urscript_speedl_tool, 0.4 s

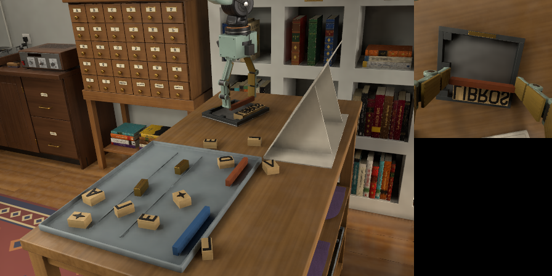R 94 473 1405, 0 100 0, 70 0 72, 135. Camera 533, -2 41 91, 100 6 0

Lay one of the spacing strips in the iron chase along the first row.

speedl(in_tool([-0.002, 0.000, 0.038, 0.00, 0.00, 0.00]), a=5)
rq_move(66)
